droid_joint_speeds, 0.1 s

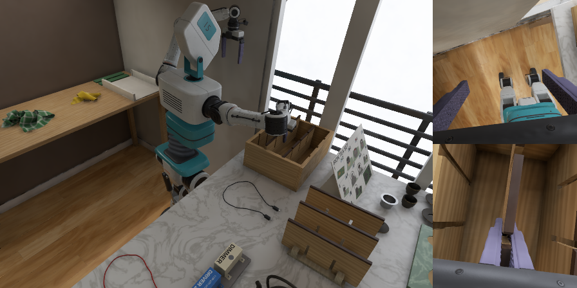R joints 5 106 -11 127 90 -58 27, 403 -381 112, 33 6 -94, 17 -99 0, 10. L joints 149 12 -121 65 147 -105 44, 429 96 434, 0 0 -100, 0 -100 0, 128. Torso joints 398. Base. Camera -735 -1066 982, 55 60 -59, 75 -66 4

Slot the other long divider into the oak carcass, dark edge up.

[-0.20, -0.15, -0.03, 0.00, -0.29, 0.09, 0.09, 1.00, 0.00, 0.00, 0.00, 0.00, 0.00, 0.00, 0.00, 0.00, 0.000, 0.000, 0.000, 0.00]
